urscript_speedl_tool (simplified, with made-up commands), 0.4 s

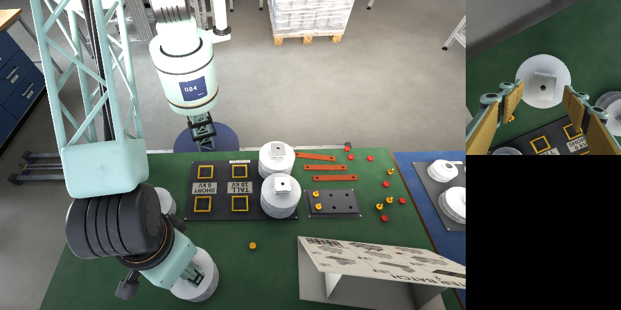R -161 618 104, 0 100 1, -83 0 56, 74. Base. Camera 852, -5 82 57, 100 6 0

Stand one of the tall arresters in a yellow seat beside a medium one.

speedl(in_tool([0.000, -0.001, 0.039, 0.01, -0.01, 0.02]), a=5)
rq_move(147)
set_base([0.000, 0.000, 0.000])
